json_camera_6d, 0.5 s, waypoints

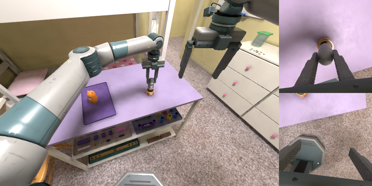R 238 -74 433, 0 69 73, 100 2 -2, 128. L 80 -81 725, 1 69 73, 99 -10 8, 39. Base. Camera 1356, 0 -69 -73
{"right": {"position": [0.238, -0.074, 0.433], "rotation": [0.029, -0.725, 0.688, 1.000, 0.020, -0.021], "gripper": 0.128}, "left": {"position": [0.080, -0.081, 0.725], "rotation": [-0.132, -0.720, 0.681, 0.991, -0.102, 0.084], "gripper": 0.039}, "base": [0.000, 0.000, 0.000]}

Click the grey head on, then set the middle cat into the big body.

{"right": {"position": [0.237, -0.074, 0.433], "rotation": [0.028, -0.727, 0.686, 1.000, 0.018, -0.022], "gripper": 0.128}, "left": {"position": [0.079, -0.056, 0.749], "rotation": [-0.132, -0.720, 0.681, 0.991, -0.103, 0.083], "gripper": 0.029}, "base": [0.000, 0.000, 0.000]}
